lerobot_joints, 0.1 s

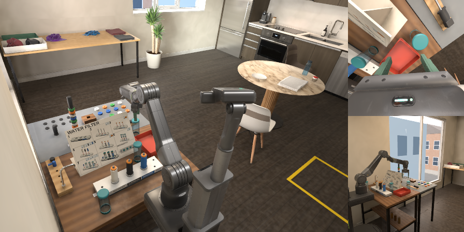R joints 2 55 50 -2 77 -54, 708 -99 222, -4 -4 -100, 80 -61 -1, 80. Torso joints 479. Base. Camera -510 481 1141, 66 -50 -56, -55 -83 8
{"j1.pos": 2.2, "j2.pos": 55.0, "j3.pos": 50.4, "j4.pos": -2.3, "j5.pos": 76.7, "j6.pos": -54.4, "grip.pos": 73, "t1.pos": 479.3, "forward.pos": 0.0, "left.pos": 0.0, "turn_left.pos": 0.0}

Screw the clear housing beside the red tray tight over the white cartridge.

{"j1.pos": 3.6, "j2.pos": 60.8, "j3.pos": 41.3, "j4.pos": -0.6, "j5.pos": 78.2, "j6.pos": -65.0, "grip.pos": 73, "t1.pos": 479.3, "forward.pos": 0.0, "left.pos": 0.0, "turn_left.pos": 0.0}
